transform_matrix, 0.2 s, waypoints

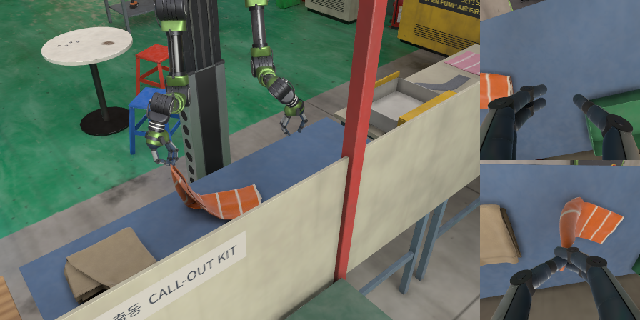R 458 -528 311, 20 14 -97, -6 99 13, 0, tips 0 2 141, 12 0 144, -12 14 145. L 518 74 233, 0 0 -100, 34 94 0, 40, tips 0 29 146, 12 -28 146, -12 -28 147. Base. Camera 1767 -1132 1367, -65 47 -60, 61 79 -4
right matrix: -0.978 -0.062 0.201 0.458 -0.034 0.990 0.140 -0.528 -0.207 0.130 -0.970 0.311; gripper: 0.000; thumb: 0.000 0.002 0.141; index: 0.012 0.000 0.144; middle: -0.012 0.014 0.145
left matrix: -0.940 0.341 -0.003 0.518 0.341 0.940 0.001 0.074 0.003 0.000 -1.000 0.233; gripper: 0.040; thumb: 0.000 0.029 0.146; index: 0.012 -0.028 0.146; middle: -0.012 -0.028 0.147
base: 0.000 0.000 0.000

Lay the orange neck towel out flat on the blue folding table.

right matrix: -0.978 -0.062 0.199 0.452 -0.033 0.989 0.143 -0.503 -0.206 0.133 -0.970 0.311; thumb: 0.000 0.024 0.125; index: 0.012 -0.019 0.132; middle: -0.012 -0.005 0.136
left matrix: -0.940 0.341 -0.002 0.518 0.341 0.940 0.001 0.074 0.002 0.000 -1.000 0.233
base: 0.004 -0.015 0.000
